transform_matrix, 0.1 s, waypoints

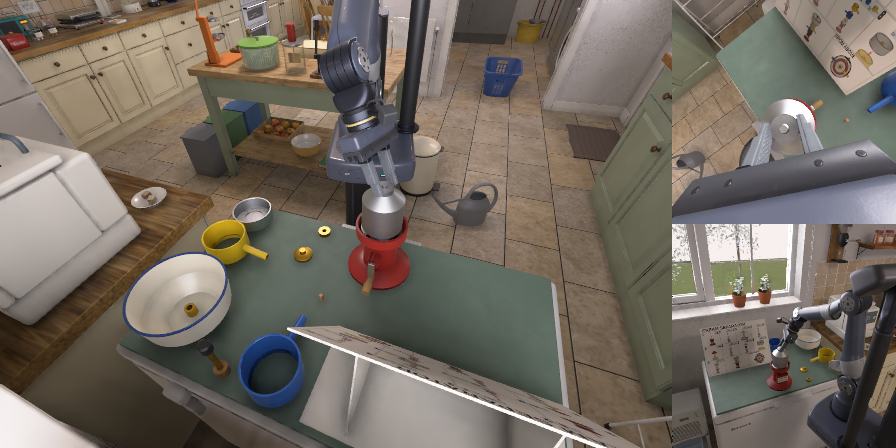R 484 75 268, 25 36 -90, 82 -57 0, 37. Base. Camera 991 58 645, -71 -12 -69, -12 99 -5
matrix: 0.517 0.820 0.247 0.484 0.738 -0.573 0.357 0.075 0.434 -0.003 -0.901 0.268; gripper: 0.037
base: 0.000 0.000 0.000

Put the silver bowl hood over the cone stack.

matrix: 0.510 0.824 0.249 0.484 0.742 -0.567 0.358 0.075 0.436 0.002 -0.900 0.261; gripper: 0.000
